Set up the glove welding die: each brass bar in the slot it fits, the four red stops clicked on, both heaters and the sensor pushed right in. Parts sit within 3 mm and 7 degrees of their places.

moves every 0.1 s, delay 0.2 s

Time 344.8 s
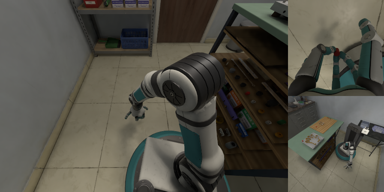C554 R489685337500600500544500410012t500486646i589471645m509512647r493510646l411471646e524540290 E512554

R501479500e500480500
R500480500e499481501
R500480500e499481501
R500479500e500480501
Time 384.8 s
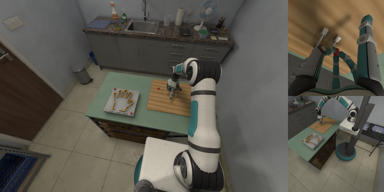C554 R561695411504600505412501547011t500487646i596469643m509512646r492511646l411471645e557569328 E512554

R433499497500488501500
R434499497500488500500
R434499498500488500500
R434499498500489501500
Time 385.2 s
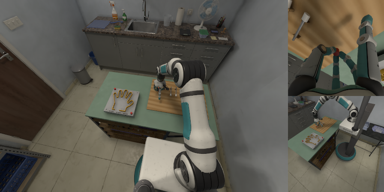C554 R531695411502600505405501530011t500487646i596469643m509512646r492511646l411471645e543569328 E512554

R438499497500489501500
R443498498500489501500
R451498498500491501500
R460499498500493501500
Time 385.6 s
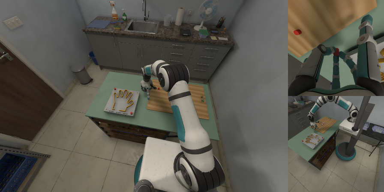C554 R503695410502600505401501513011t500487646i596469643m509512646r492511646l411471645e529573327 E512554

R470499498500495501500
R480499499500496500500m486482485r512482486
R488499499
R495499498501499501500
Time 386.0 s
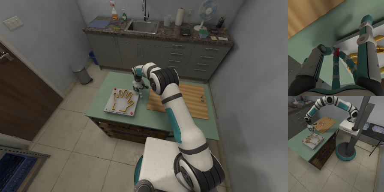C554 R486695410501600505400501503011t500487646i596469643m509512646r492511646l411471645e521578327 E512554

R498498499
hold
hold
hold
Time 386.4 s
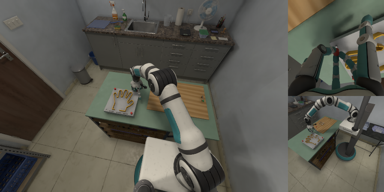C554 R483695410500600506400500501011t500487646i596469643m508512646r492511646l411471645e519579326 E512554

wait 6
R502498499
hold
hold
hold
R502503499499500501500
R503506499498500502500
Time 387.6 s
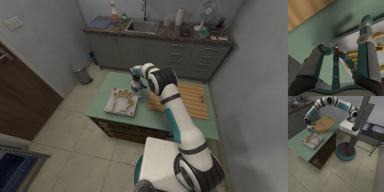C554 R484695410500600506400500501011t500487646i596469643m508512646r492511646l411471645e519579326 E512554

R503504499
hold
hold
hold
